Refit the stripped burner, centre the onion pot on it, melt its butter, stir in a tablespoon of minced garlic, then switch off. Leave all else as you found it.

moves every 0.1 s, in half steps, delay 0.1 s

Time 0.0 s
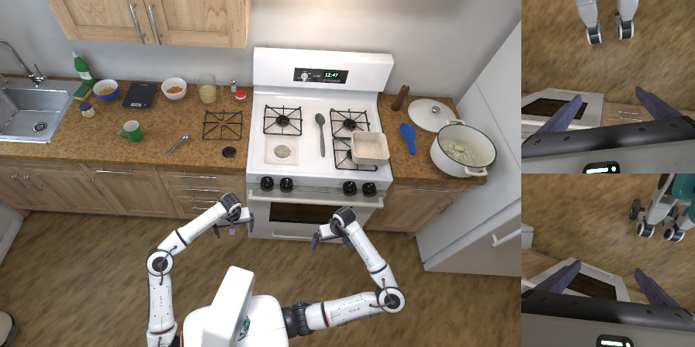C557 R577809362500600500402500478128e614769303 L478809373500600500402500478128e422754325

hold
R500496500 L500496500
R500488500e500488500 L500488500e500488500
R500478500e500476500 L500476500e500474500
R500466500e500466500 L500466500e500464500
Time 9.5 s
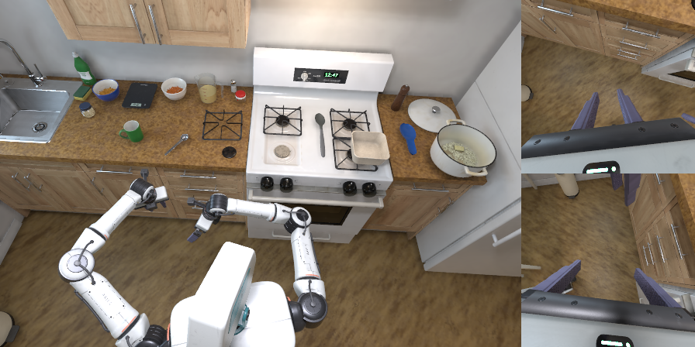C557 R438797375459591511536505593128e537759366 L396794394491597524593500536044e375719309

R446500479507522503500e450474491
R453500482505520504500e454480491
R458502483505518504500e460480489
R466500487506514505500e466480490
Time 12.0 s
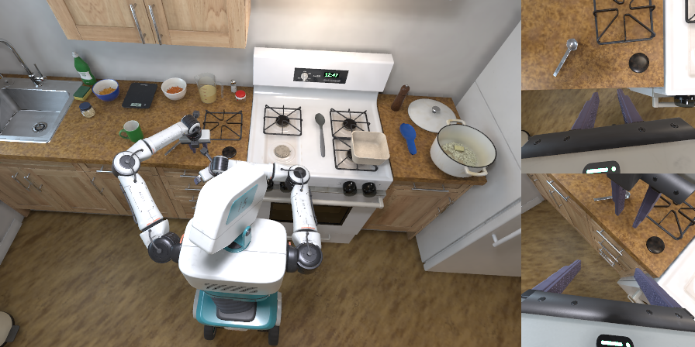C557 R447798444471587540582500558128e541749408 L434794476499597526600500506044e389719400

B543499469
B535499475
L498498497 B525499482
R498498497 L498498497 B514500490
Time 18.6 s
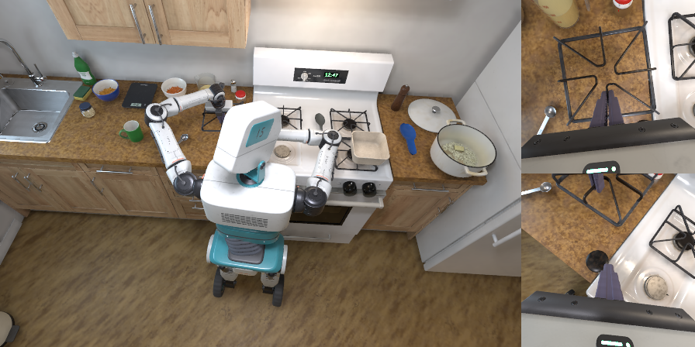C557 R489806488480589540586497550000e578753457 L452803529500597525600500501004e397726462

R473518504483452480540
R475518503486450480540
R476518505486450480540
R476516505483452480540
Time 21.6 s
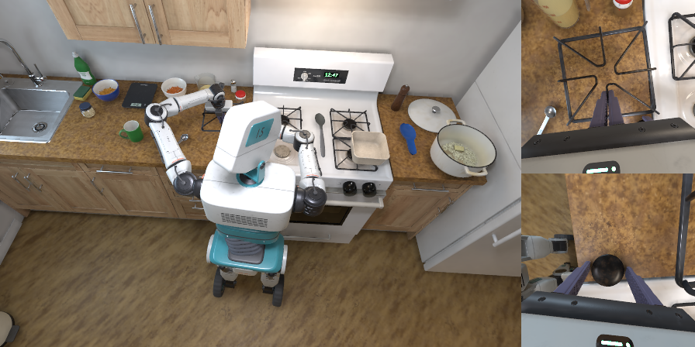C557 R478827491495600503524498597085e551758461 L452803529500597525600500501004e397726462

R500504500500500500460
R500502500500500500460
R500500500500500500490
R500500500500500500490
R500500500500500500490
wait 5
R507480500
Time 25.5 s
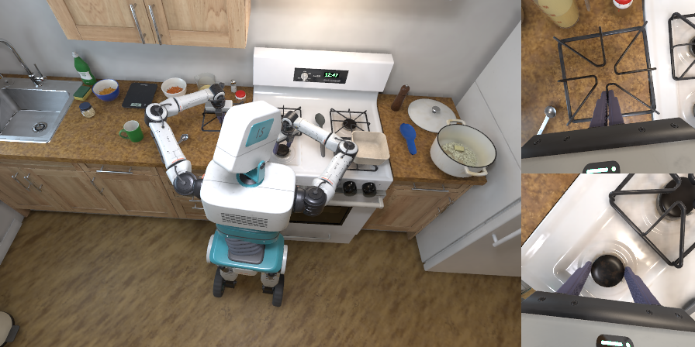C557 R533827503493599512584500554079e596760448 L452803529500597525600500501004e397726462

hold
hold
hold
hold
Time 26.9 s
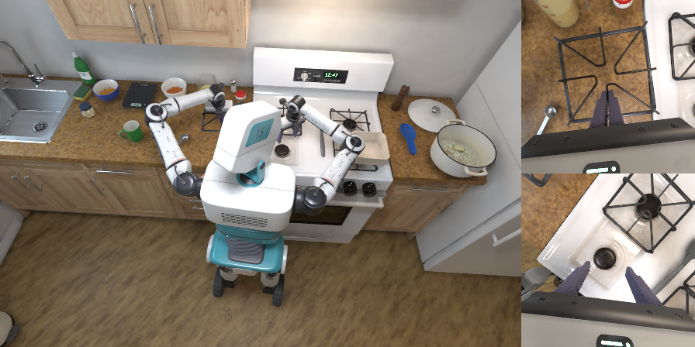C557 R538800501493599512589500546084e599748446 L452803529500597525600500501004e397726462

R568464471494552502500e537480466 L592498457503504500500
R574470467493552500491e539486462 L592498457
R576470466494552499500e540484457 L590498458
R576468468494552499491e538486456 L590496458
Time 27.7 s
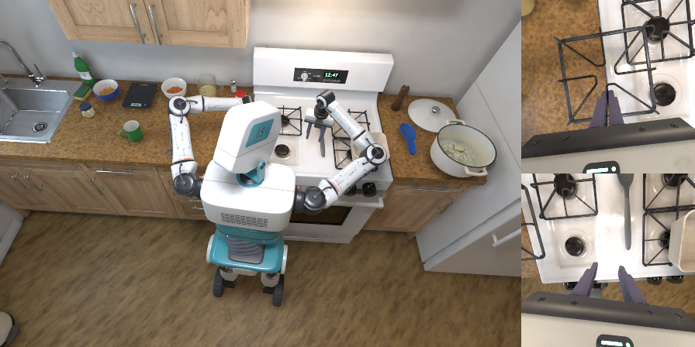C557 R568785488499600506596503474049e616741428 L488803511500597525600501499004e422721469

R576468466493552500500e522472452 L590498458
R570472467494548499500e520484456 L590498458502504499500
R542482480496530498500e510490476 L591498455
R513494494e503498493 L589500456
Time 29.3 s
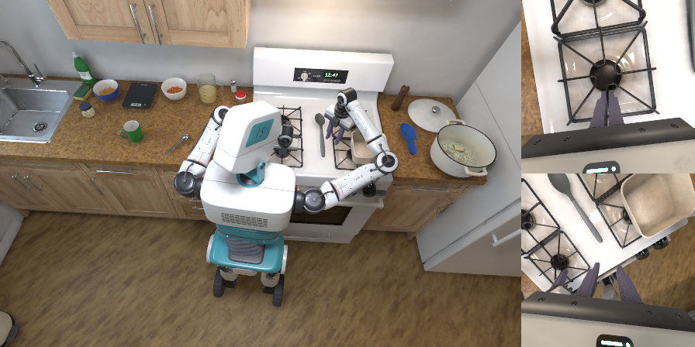C557 R588777479500600500572500431040e621736416 L533825490501597525600500496004e462732468

hold
hold
hold
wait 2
L498456501
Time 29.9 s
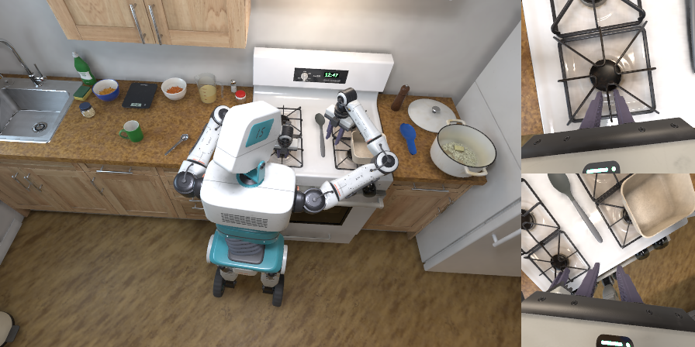C557 R588777479500600500573500431040e621736416 L533825490501597525600500495026e462732468

L492414503
L470410514500504503500
L444428525499510508503
L425448536497512510500
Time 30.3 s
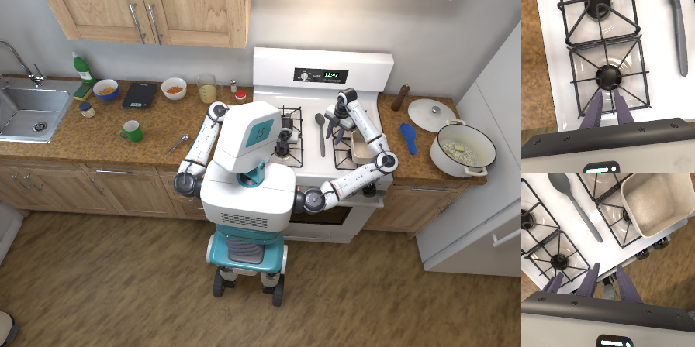C557 R588777479500600500572500431040e621736416 L530811491501597526600501494026e457725467

L414464541497514510504
L410472542498516511500
R493500500 L410474542498514514500
R456500504 L408474543496514512500
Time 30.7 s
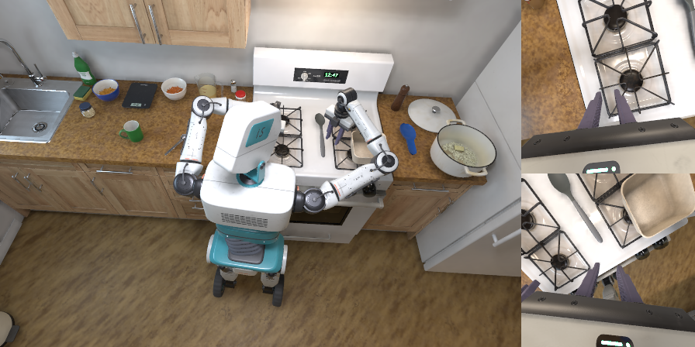C557 R588777479500600500572500431040e621736416 L514802499497597524599507485030e442720469

R415498509501498502500 L408474543498514511504
R395496511 L406476544498514511500
R395496508501500502500 L408476543496514512500e449490490
R397498507502500503500 L408474543498514514500
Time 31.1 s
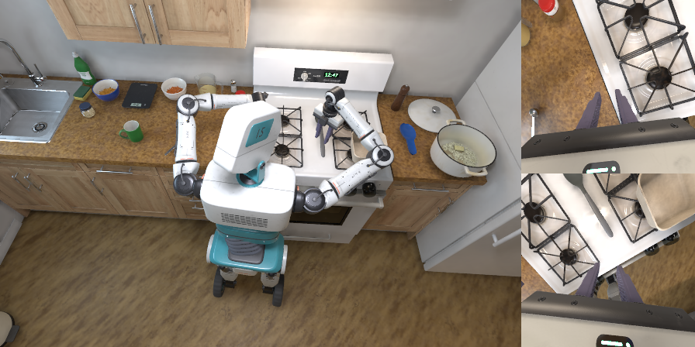C557 R576777480499600501573501432040e617734424 L494796508492597523595515474034e428719468

R397498510e456478546 L411472544499516513503
R397498510502498503500 L410474542498514511500
R397496510 L408474543498514511500
R397496510502498503500 L408474543498514511500
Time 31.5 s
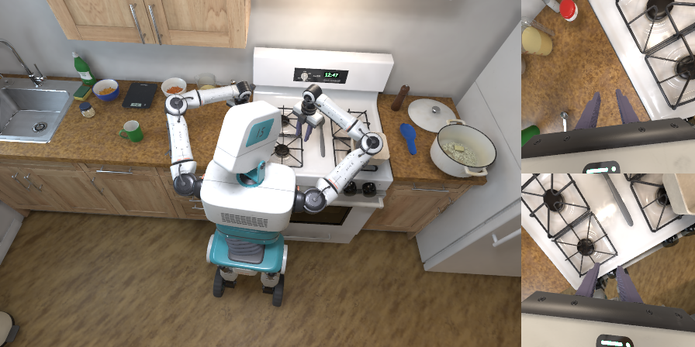C557 R550776482498600502573503432040e607729435 L471790519485596523589523461037e417718466

R397498510502500503503 L409472545498514511504
R398498509502500503500 L409472545498516511500
R398496509 L411474544499516513500
R397496510502498503500 L410474542499514513500
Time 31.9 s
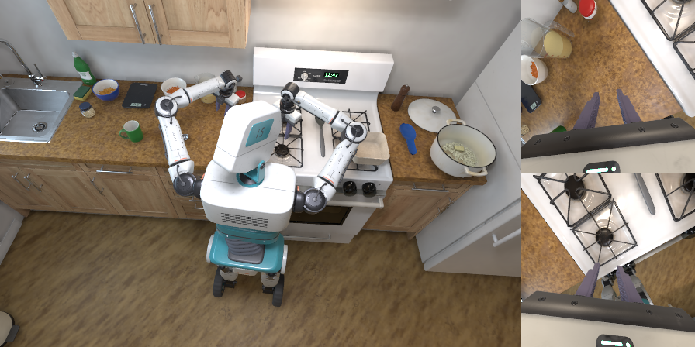C557 R527776484497600504574505433043e592726445 L451784529480595523582529451041e408718464

R397498510502498503500 L408474543498514511503
R397498510502498503500 L408474543498514511500
R397496510 L416476540498514511500
R399496510502500503500 L450484526499510508500
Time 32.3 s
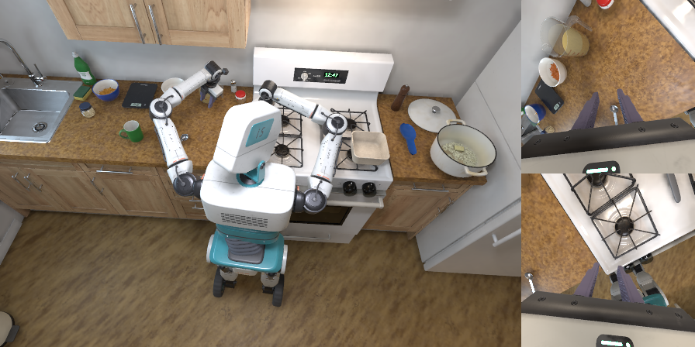C557 R506775486495600504574506433043e573723452 L433778538475594524574534443044e403720462

R405498508 L484494509
R442498504502500503500
L502500499
hold
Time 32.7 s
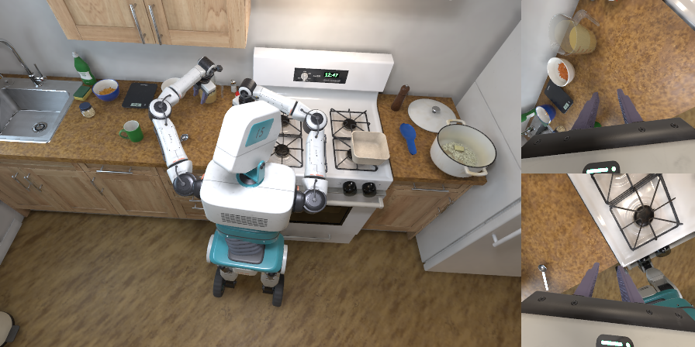C557 R484775488494600505574508434043e556722455 L423776542472593524569537438044e403720462

R503500500
hold
B499500497
B498500492
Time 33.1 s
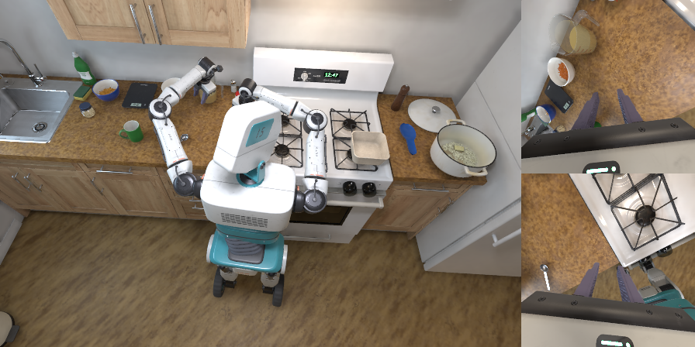C557 R484774488493600506574509434043e556722455 L424776542472593525569537438044e403720462

B496500485
B494500479
L503500500 B493500474
B492500468
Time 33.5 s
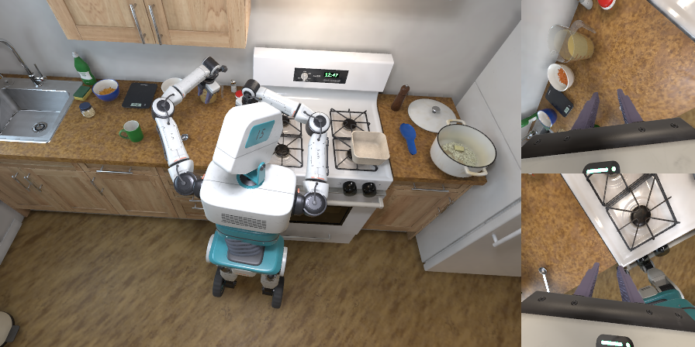C557 R489774487494600506571509431043e559722450 L430776543473593526567537435044e406720464

B490501462
R503500500 B488501457
B487500452
B486500448
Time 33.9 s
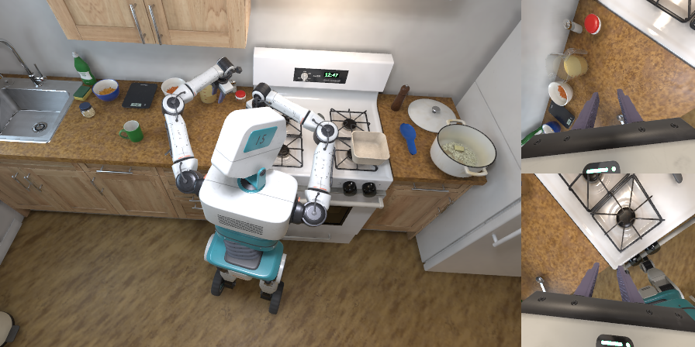C557 R501774483494600507563509423043e566722438 L449776545476593529559537428044e416720469

L503500500 B485501443
B484501438
B483501435
L502498499 B482501431
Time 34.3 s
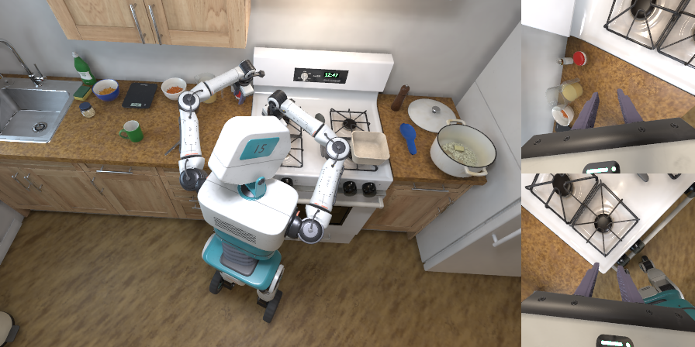C557 R517774473495600508548509413043e574722417 L478776544482593532545537419044e432720475

B481502428
B480502425
L500500500 B479501423
B479501421
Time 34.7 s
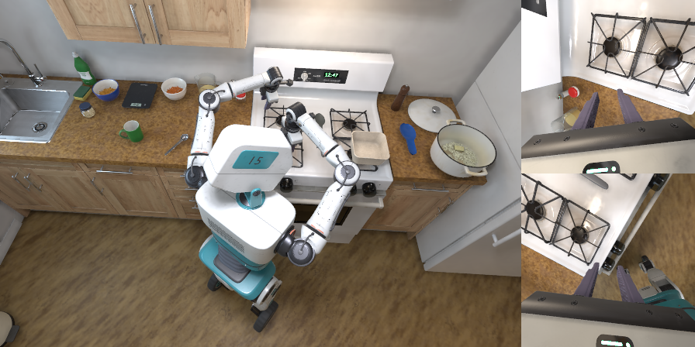C557 R536774457497600508528509404043e579722390 L513776534489593535526537411044e453720477

R502500499 B479502419
L500500500 B479502418
B478502417
B478502417
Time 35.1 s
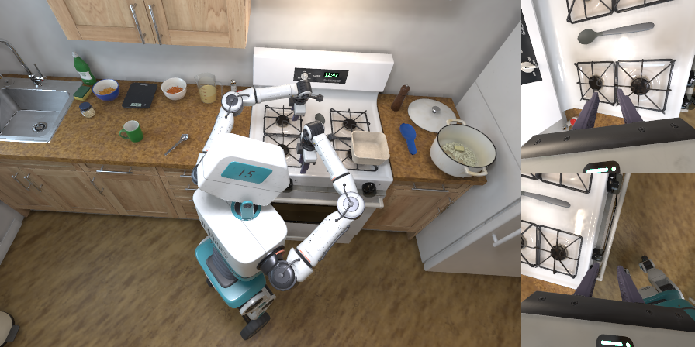C557 R552775434499600509503509400043e577722359 L549776515498593537503537407044e477720475

B478501417
B478501417
B478502418
B479502420
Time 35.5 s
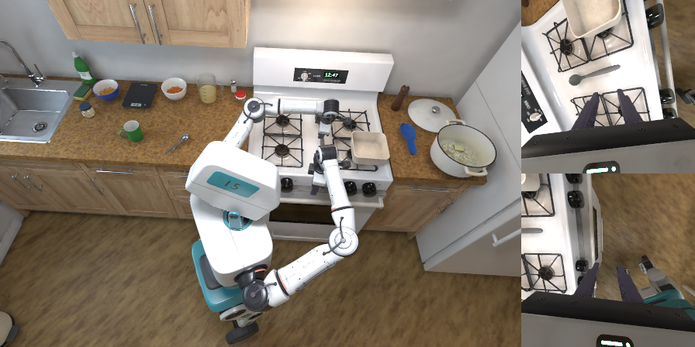C557 R560775411501600509481509402043e566722328 L576776490507593537482537409044e499720466

B480501422
B480501424
B480502427
B481502430
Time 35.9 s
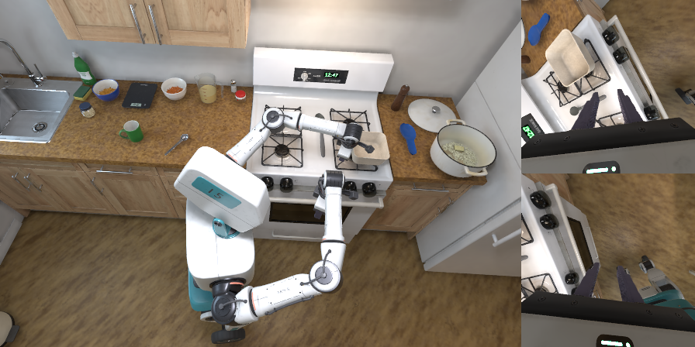C557 R564775380504600508455509411043e549722302 L601776453516593533458537417044e518720452

B483501433
R500500500 B484501437
B484501441
L500500503 B485500445
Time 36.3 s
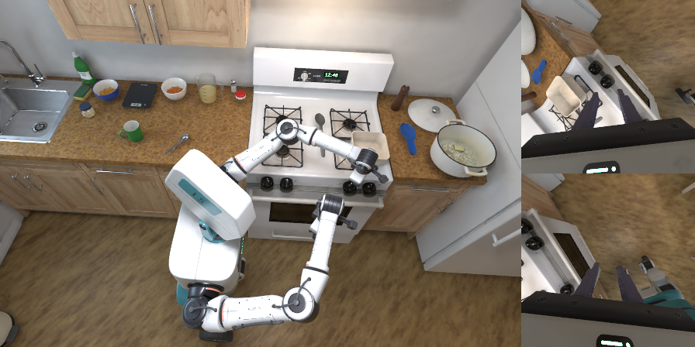C557 R561775358505600507437509423043e530722284 L612776421523593529442537428044e531720438

Le496494501 B487500450
R501500502 B488501455
B490501460
L500500503 B491500466
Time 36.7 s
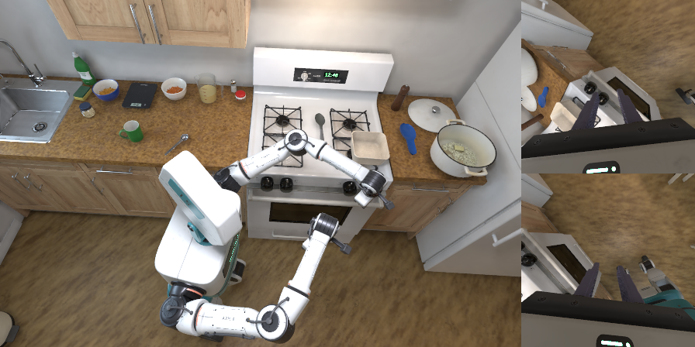C557 R555774341506600506426509434043e513722274 L616776395528593525431537438044e538719425

B492500472
R500500500 B494500477
B496500483
L500500503 B497500489
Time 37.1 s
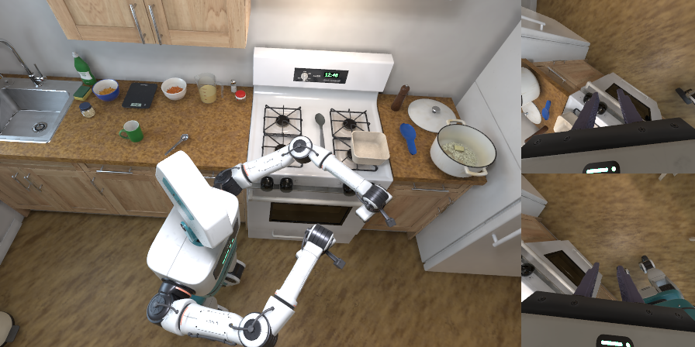C557 R551774332507600506420509441043e503722269 L616776381530593522425537445044e541719417

R501500502 L500500503 B498500495
B501500499
B506500503
R502502499 B511500505
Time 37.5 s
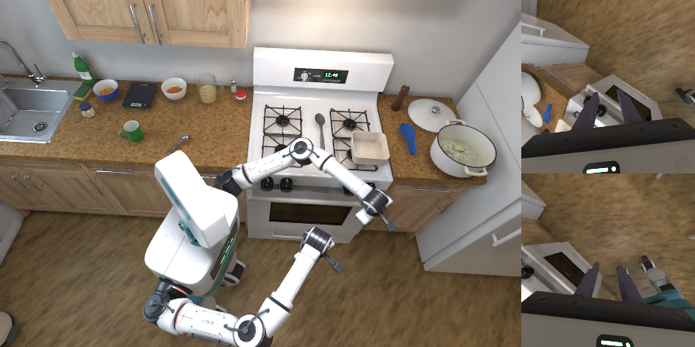C557 R550774331507600505419509443043e501722268 L616776378530593522424537446044e542719416

B515500508
B519500510
B524500513
B529501515
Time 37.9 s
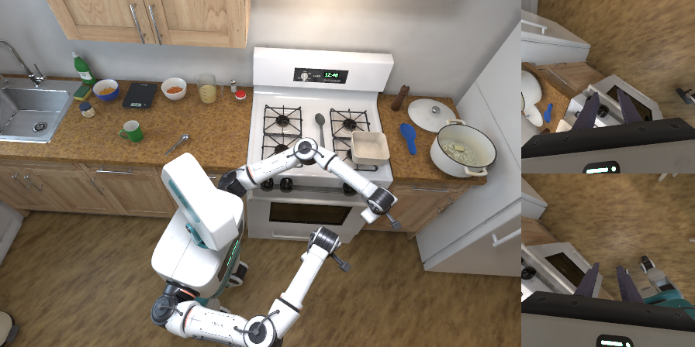C557 R556774331507600505420509441043e509722267 L621776380530593522426537445044e546719416

B533501517
B537501519
B541500522
R501500502500498500500 L501502502 B545501524
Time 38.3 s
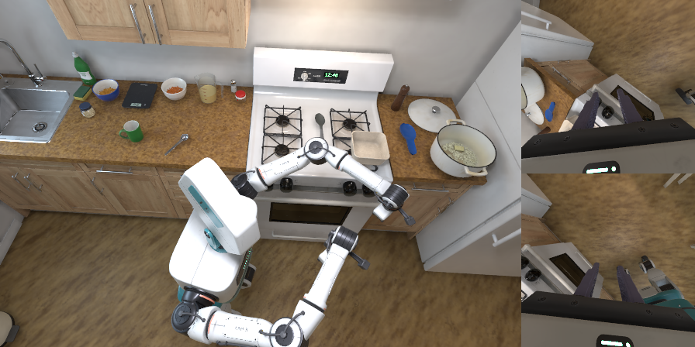C557 R571774332507600506423509437043e526722266 L633776384529593524429537441044e556719417

L501502502 B549501525
B552501527
B555501529
B559502531
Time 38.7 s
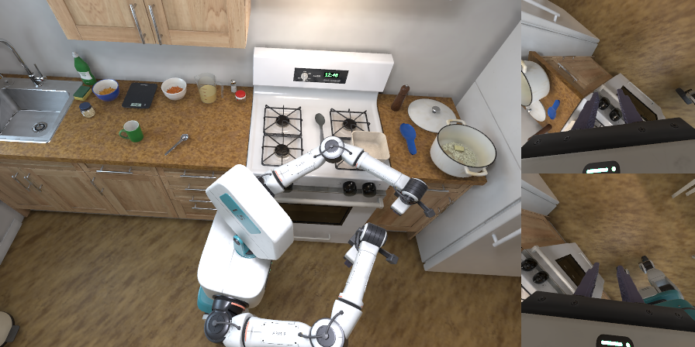C557 R592774336506600506429509430043e553722267 L650776393527593526434537435044e571719419

B562502532
B564502533
B565502535
B567503536
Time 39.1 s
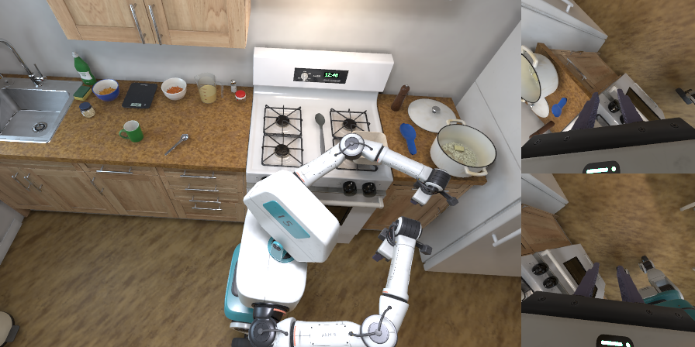C557 R619774343506600507436509423043e587722270 L671776405524593528440537429044e590719423

B569503536
B571502537
B572502538
B573502538
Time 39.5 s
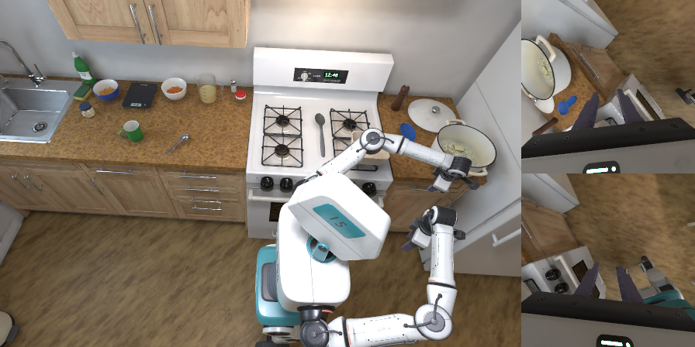C557 R647774354505600507446509417043e624722278 L692776422521593531449537423044e609719430

B573503538
B573503538
B573503538
B572502538
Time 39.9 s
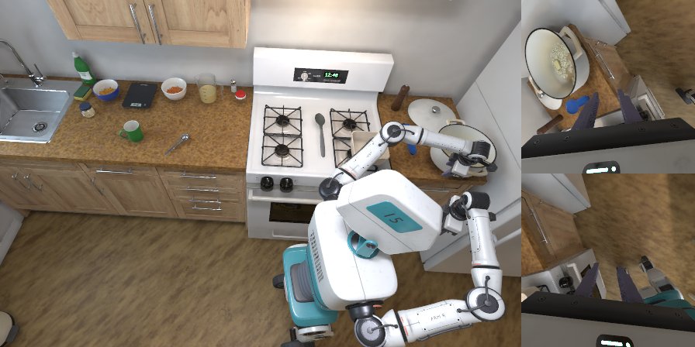C557 R677774369504600508456509411043e662722291 L713776441517593533458537417044e630719440

B571502538
B570502537
B569503536
B567503535
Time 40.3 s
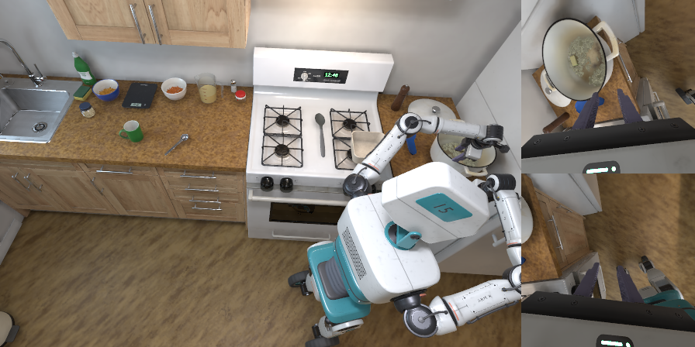C557 R700774384503600508465509407043e698722308 L729776460513593535467537413044e648719452

B565502534
B563501533
B561502532
B558502530
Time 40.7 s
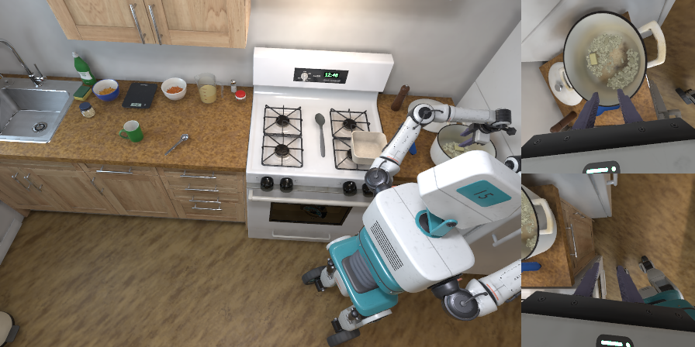C557 R726774406502600509477509403043e729722327 L745776485509593536478537410044e664719465

B554501529
B551501527
B548501525
B544501523
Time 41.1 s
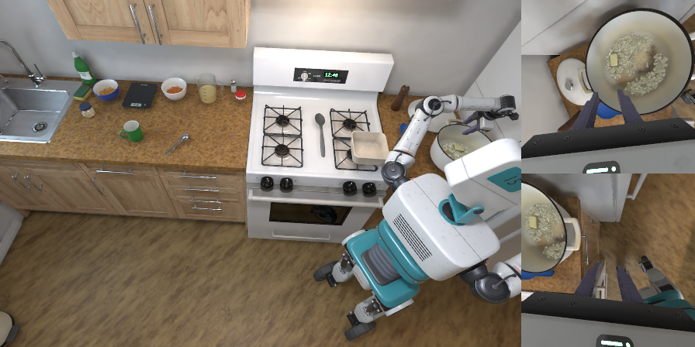C557 R743774424501600509486509401043e753722345 L754776504505593537486537408044e676719477

B540501521
B536501519
L500498497 B532500517
R500500497 B527500514
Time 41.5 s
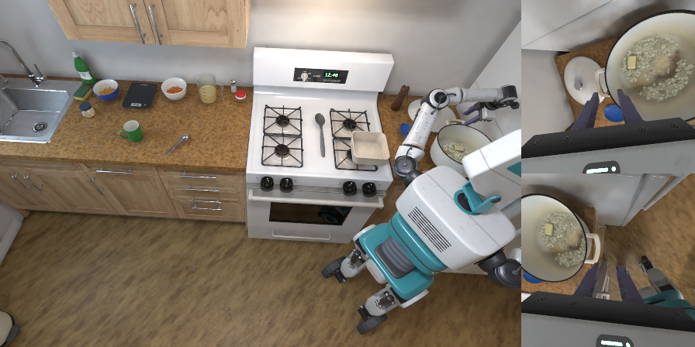C557 R753774437501600509492509401043e770722360 L760776518503593537492537408044e684719487

B522500512
B518500509
B514500507
B509500505
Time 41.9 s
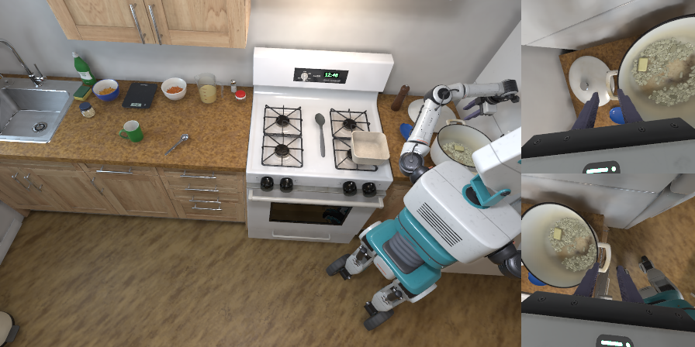C557 R760775446500600509496509400043e780722369 L764776527502593537496537407044e689719493

B504500502
hold
hold
hold
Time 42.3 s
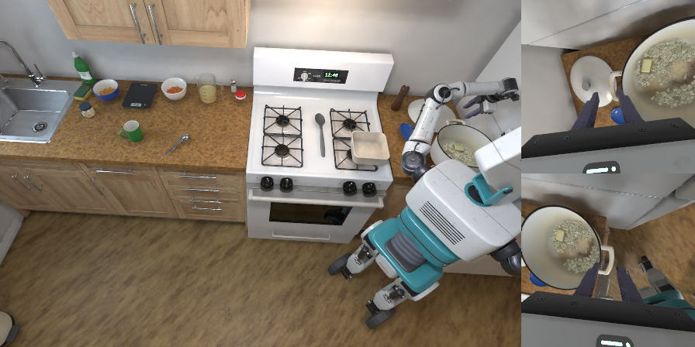C557 R762774448500600509497509400043e782722371 L765776529501593537497537407044e690719494

hold
R497536495500500500490 L497536507500500500488
R491572491500502500486 L495570511500500500485
R494576495 L495574513
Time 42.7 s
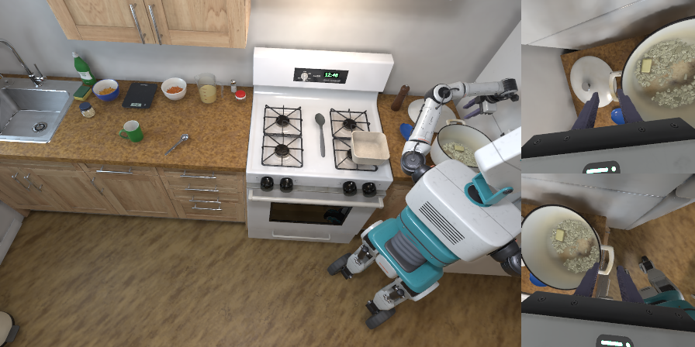C557 R762775448500600509497509400043e783724371 L765776529502593537497537407044e689720495

R496564498 L497560517
R498554501 L497550517
R500548503 L500544517
R501544504 L502542516
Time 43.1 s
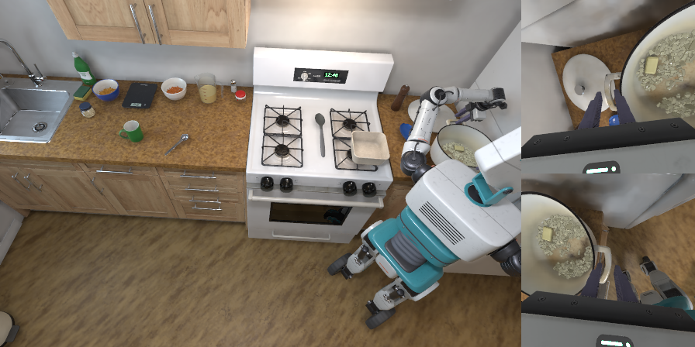C557 R761791447500600509496509400029e786730370 L764792533501593537497537407029e689726498

R500542503 L500540514
R500528503 L501526512
R498514501 L499510506
L501508504
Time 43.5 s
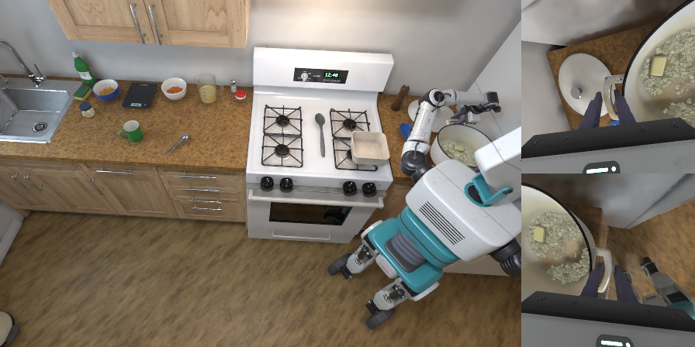C557 R761801448500600509496509400029e787734371 L764800536501593537497537407029e689730499

R501502502
R501500502500500500471 L501508504502500499471
hold
hold
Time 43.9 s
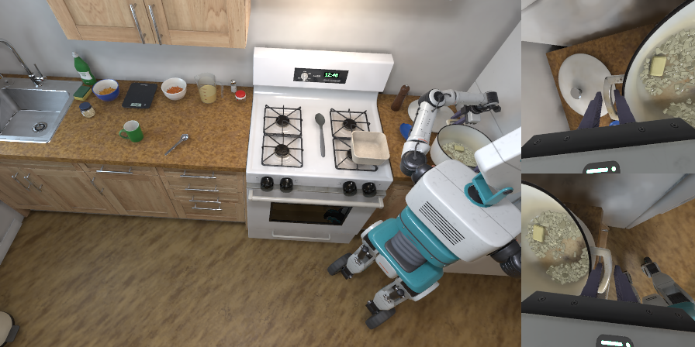C557 R760802448500600509496509400029e787735371 L764800536502593537497537407029e689730499

L498508504501500502500
hold
R502500499 L501504504
hold
